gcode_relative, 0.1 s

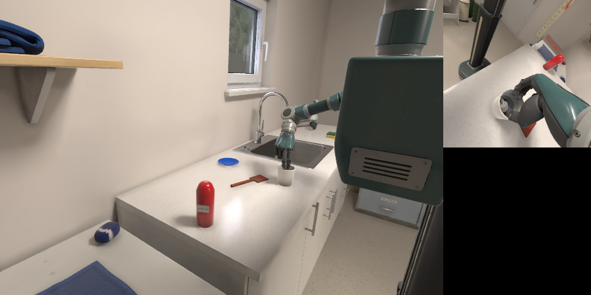R 372 -426 1004, 0 0 -100, -23 97 0, 32, tips 18 20 124, 24 69 125, 6 66 125, -10 42 58, -22 41 53. Camera 40 544 1375, 55 -78 -29, -81 -58 3

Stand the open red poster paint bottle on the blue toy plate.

G91 G1 X0.0 Y0.0 Z0.0 A0.0 B0.0 C0.0 S31.8
M100 (thumb) -0.5 0.8 1.0
M100 (little) -1.1 0.4 -0.3
